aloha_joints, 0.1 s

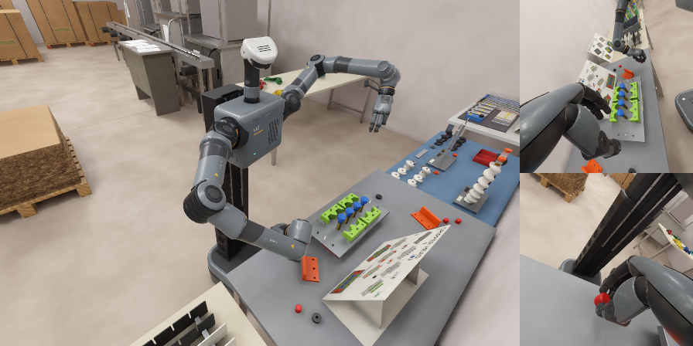R joints 62 70 -95 99 -63 71 54, 355 -199 62, 0 -1 -100, -89 45 -1, 14, tips 17 31 123, 25 62 124, 6 59 124, -13 40 60. L joints 43 117 -31 106 149 -76 -59, 450 378 410, 0 0 -100, -34 94 0, 47, tips 17 -15 124, 26 -78 124, 6 -78 125, -13 -40 66. Torso joints 732. Base. Camera 661 -733 898, -48 63 -61, 78 62 2
[0.757, 2.036, -0.549, 1.847, 2.593, -1.326, -1.034, 0.49, 0.017, -0.015, 0.124, 0.026, -0.078, 0.124, 0.006, -0.078, 0.125, -0.013, -0.040, 0.066, 1.080, 1.217, -1.666, 1.720, -1.092, 1.231, 0.941, 0.14, 0.017, 0.031, 0.123, 0.025, 0.062, 0.124, 0.006, 0.059, 0.124, -0.013, 0.040, 0.060, 0.732, 0.000, 0.000, 0.000]

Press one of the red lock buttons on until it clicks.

[0.757, 2.038, -0.549, 1.847, 2.594, -1.326, -1.035, 0.49, 0.017, -0.015, 0.124, 0.026, -0.078, 0.124, 0.006, -0.078, 0.124, -0.013, -0.040, 0.067, 1.079, 1.216, -1.666, 1.719, -1.092, 1.231, 0.941, 0.00, 0.018, 0.045, 0.119, 0.024, 0.056, 0.122, 0.006, 0.051, 0.121, -0.013, 0.041, 0.058, 0.732, 0.000, 0.000, 0.000]
